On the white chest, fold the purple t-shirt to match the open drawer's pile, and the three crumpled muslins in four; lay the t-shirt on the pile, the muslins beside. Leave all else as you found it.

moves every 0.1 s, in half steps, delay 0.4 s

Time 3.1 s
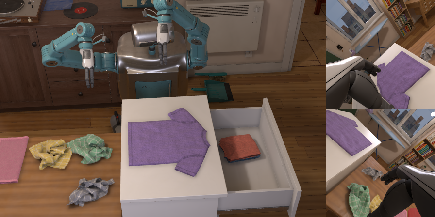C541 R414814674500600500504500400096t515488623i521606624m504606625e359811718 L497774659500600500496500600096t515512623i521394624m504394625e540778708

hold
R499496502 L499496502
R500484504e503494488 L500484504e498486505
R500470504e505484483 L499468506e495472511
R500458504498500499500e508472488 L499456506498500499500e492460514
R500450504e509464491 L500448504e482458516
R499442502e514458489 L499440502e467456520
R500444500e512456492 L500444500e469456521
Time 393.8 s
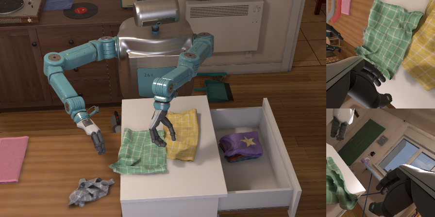C541 R433827568529582451542443429032t515523625i521571626m504570626e374793670 L502819572551570451583445508030t515476624i521431626m504431626e525785657

R497502503
hold
L500502500500500500500
hold
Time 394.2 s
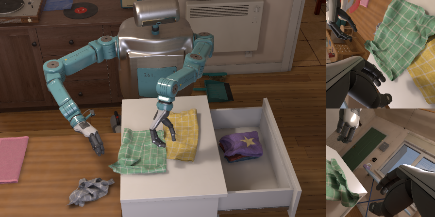C541 R432829568535580451545440434032t515523625i521571626m504570626e372804671 L502819571547578459588458522030t515476624i521431626m504431626e533786654

L500500500
R500502500498498499500 L497500501499496506500
R496508500497492497500 L498502499499486517500e537500497
R493514501495488496500 L501504498498480525500
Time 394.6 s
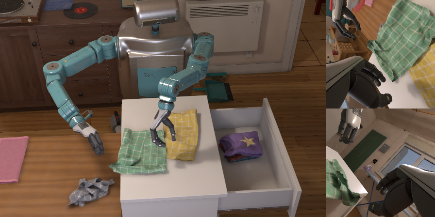C541 R431829568537579451546438436032t515523625i521571626m504570626e372806671 L502819572544580460589463525030t515476624i521431626m504431626e536787654

R493516501495488496500 L499506497497478527500
R495514502495488496500 L496508498499478528500
R495514502495488496500 L498508499499478528500
R493514501495490496500 L497508501496478529500
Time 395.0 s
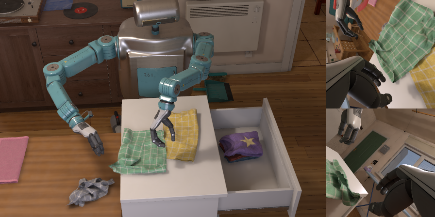C541 R431829568538578450547438437032t515523625i521571626m504570626e372808671 L502819572543582461590466527030t515476624i521431626m504431626e539787653

R496514500495490496500 L498510499496478529500
R497514501495488496500 L496510498499478528500
R496514500495488496500 L496510498499478528500
R496514498495488496500 L496510500497478527500
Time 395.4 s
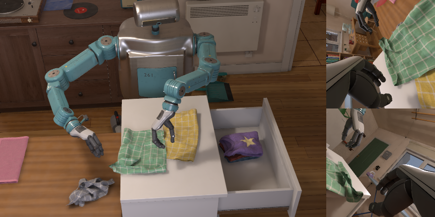C541 R430833568545575452551434445032t515523625i521571626m504570626e374816671 L501821571531589466589486544030t515476624i521431626m504431626e549790652

R498514499495490496500 L497512501494478528500
R500514500495490496500 L496512498493476525500
R497514501497492497500 L495514498491476525500
R500512500499492497500 L494512495489476524500
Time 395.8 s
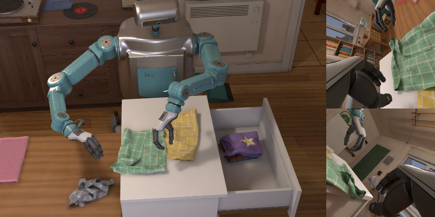C541 R429835569551572453553431450032t515523625i521571626m504570626e376822670 L500823571519593468582503557030t515476624i521431626m504431626e558794652

R500512500499492497500e517516490 L494516495488476523500
R503512499497492497500e522518490 L492516492488474521500
R503514499497492497500e520516489 L490518489490474522500
R503514499499492497500e520508489 L490518489488474523500
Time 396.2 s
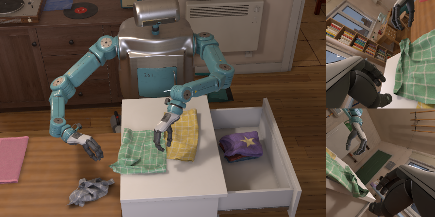C541 R429838569557569455554427457032t515523625i521571626m504570626e379825669 L498826571505594465568522570030t515476624i521431626m504431626e564799653

R503514499499492497500 L491522490488476523500
R503512499499492497500 L491522490488476523500
R504514500499494497500 L493524490488474523500
R505516498499492497500 L492528492487474520500e486542502
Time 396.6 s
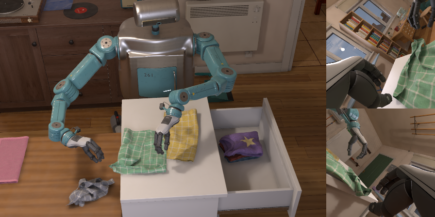C541 R430840569561567457555425462032t515523625i521571626m504570626e383828666 L496829569497591458549538579030t515476624i521431626m504431626e567805653

R512516499497490497500 L494534495483476514500e481544504
R515514496495490496500 L495536496481478509500e478544505
R515512496497492497500 L497532497484482506500
R512510497499496497500 L498522499488488501500
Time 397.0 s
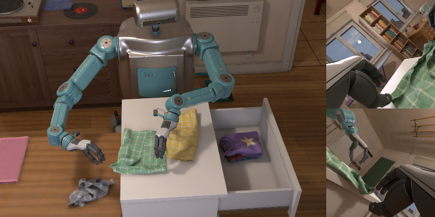C541 R430843569565565460555424465032t515523625i521571626m504570626e387829664 L494833567491586449527551582030t515476624i521431626m504431626e565814653

L500510500
L500502500
hold
hold
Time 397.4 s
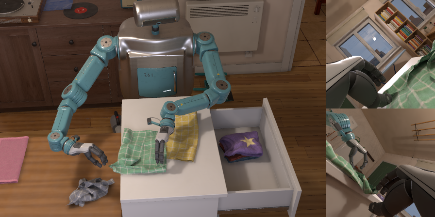C541 R433847568569562463555422471032t515523625i521571626m504570626e394829659 L493840565493578438509562578030t515476624i521431626m504431626e561822654

R503502499 L501502498
R507504499 L503504499
R514506498 L504506495
R518506495 L505508494
R519506496 L504506491
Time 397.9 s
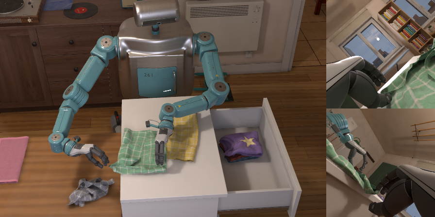C541 R434847568569562463555421471032t515523625i521571626m504570626e395829659 L493841565495577436508564576030t515476624i521431626m504431626e560824655

R518504495 L503504488
R519502496 L501502487
R520500494 L500502485
R519502496 L499500482
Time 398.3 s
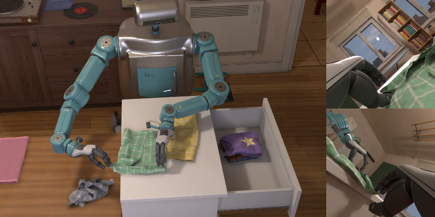C541 R437848567569562463555421471032t515523625i521571626m504570626e397829658 L494842564495577436508564576030t515476624i521431626m504431626e560824655

R518502495 L500500480
R515502496 L499500482499500502500
R512500497 L499500487
hold
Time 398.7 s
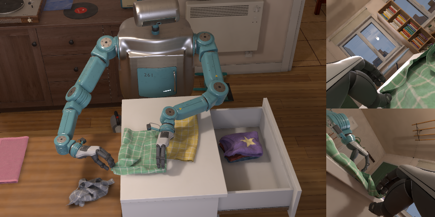C541 R441849566569562463555421471032t515523625i521571626m504570626e399830657 L494843562495577436508564576030t515476624i521431626m504431626e559824655

hold
hold
hold
Rt500507500i500493500m500494500 Lt500495501i500507500m500506500
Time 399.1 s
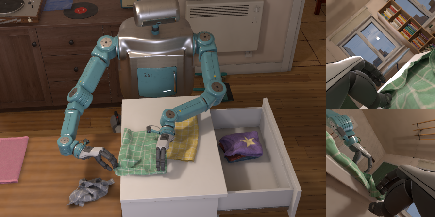C541 R444849565569562463555421471032t515523625i521571626m504570626e400830657 L494843558494577436507564576030t515476624i521431626m504431626e556824654

Lt500495501
Ri500493500m500494500 Lt500494500i500507500m500506500
Rt500505500i500493500m500494500 Lt500494500i500507500m500506500
Rt500504500i500493500m500494500 Lt500494500i500507500m500506500
Rt500505500i500493500m500494500 Lt500494500i500507500m500506500
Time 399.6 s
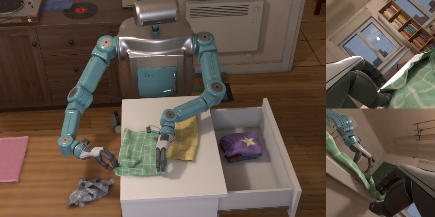C541 R444849565569562463555421471026t515526625i521567626m504567626e400830657 L494843558494576436507564576025t515474625i522434626m504433626e556824654

Rt500505500i500493500m500494500 Lt500494499i500507499m500506499
Rt500505500i500493500m500494500 Lt500494500i500507499m500506500
Rt500505500i500492499m500494500 Lt500495500i500507499m500505500
Rt500505500i500493498m500494499 Lt500495500m500505500
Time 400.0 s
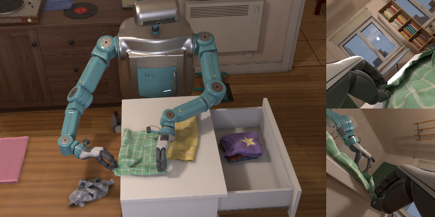C541 R444849565569562463555421471012t515533625i521559626m504560626e400830657 L494843558494576436507564576010t515467625i522443626m504441626e556824654

Rt500506499m500494499 Lt500492499m500506499
Rt500507499i500498499m500496499 Lt500494499i499504499m500501500
Rt501509497i500496498m500498499 Lt501490497i499507498m500501499
Rt501511497i499495498m500499499 Lt502489497m500502499
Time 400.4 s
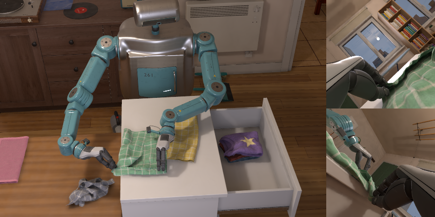C541 R444849565569562463555421471000t515537625i521551626m504553626e400830657 L494843558494576436507564576000t515462625i522449626m504448626e556824654

hold
R499500502 L499500502m500502499
Ri500497499
L501502503
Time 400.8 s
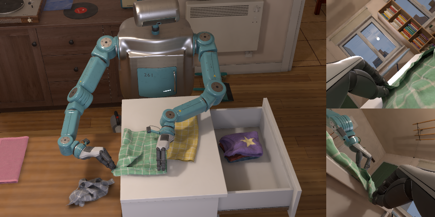C541 R444849565569562463555421471000t514539625i521546624m504549625e400830657 L494843558494576436507564576000t514462626i522450626m504450625e556824654

R500500500
L501500503
hold
hold
hold
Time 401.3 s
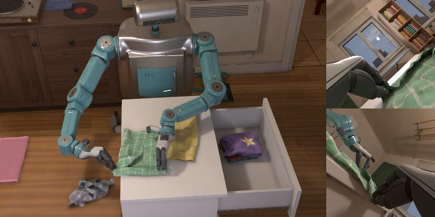C541 R444849566569562463555421471000t513540625i521547625m504549625e400830657 L494843558494576436507564576000t514462626i522450625m504451625e556824654

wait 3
R496494500 L500498500
R492486499501502503500 L499494497
R488478497503506503500 L499488497
R488472497503508503500 L499486497
R489470495504510506500 L502484496
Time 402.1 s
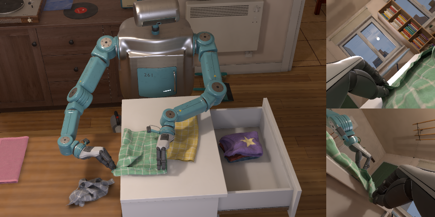C541 R444849566569562463555421471000t513540625i521547625m504549625e400830657 L494843558494576436507564576000t514462626i522450625m504451625e557824654

R491470491504510506500 L502484496
R491468490504510506500 L500484496
R494470489504510506500 L500486496
R496476489502508505500t502504499i500502500m500501500 L499488497
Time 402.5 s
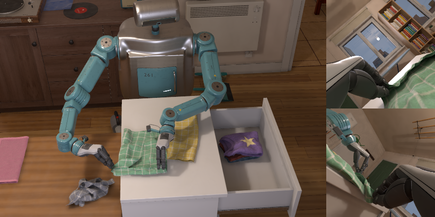C541 R442845565567564462555423468000t513540625i521547625m504549625e396830658 L494841558494576436508564576000t514462626i522450625m504451625e556823654

R497482492503506503500 L501492498
R500490496
hold
hold
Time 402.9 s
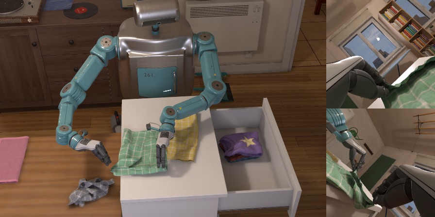C541 R440839563561568459556427462000t513540625i521547625m504549625e392827660 L494838557494576436508564576000t514462626i522450625m504451625e556821653

hold
hold
Rt502503499i500502500
hold
hold
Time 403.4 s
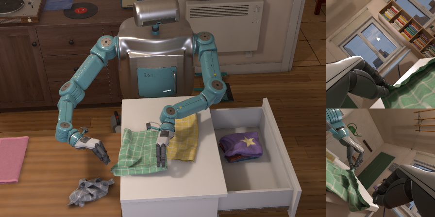C541 R439836562559570458556428460000t513539625i521548625m504550625e391825659 L494837557494576436507564576000t514462626i522450625m504451625e556821653

hold
Rt501504499
hold
hold
hold
hold
Ri501502500
hold
Rt501503499i501503500
hold
hold
Rt501504499
hold
hold
hold
Rt501503499
hold
hold
Rt501504499i500502500m500499500
hold
hold
Rt501503499
Ri501503501
hold
hold
Rt501504499i500502500
Ri500501500
hold
Ri500502500
hold
Rt501503499
hold
hold
Rt501504499
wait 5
Rt501503499
hold
hold
Rt501504499
hold
hold
hold
Rt501503499
hold
hold
Ri501503500
Ri501503500
hold
hold
hold
Ri500503500
Rt501504498
hold
Ri501502500
Rt501504499
Re506510501
Re512516499
Re514518498
Re514518498
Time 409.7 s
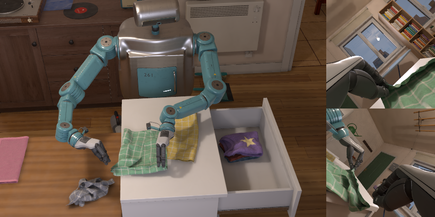C541 R439836562559570458557428460000t513539624i522548625m504550625e391825659 L494837557494576436507564576000t514462626i522450625m504451625e556821653

R502498501501504503500t501502499i501505501m500501500
R503494503501510503500t501494500i501512502m500509500e492518514
R506488507501518503500t501486500i502520501m500519502
R511486509503524503500t501484500i501517500m500513499
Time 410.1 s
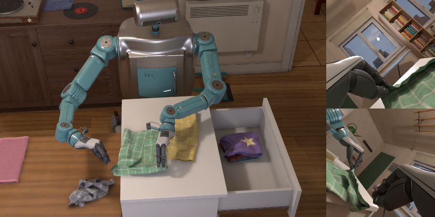C541 R439836562559569458556428460000t513539624i522547625m504550625e393828659 L494837557494576436507564576000t514462626i522450625m504451625e556821653

R517488512505528504500i499512499m500511500
R519490511505530504500i499509499
R521492507504530502500i499505500
R522496505504530502500t501500501
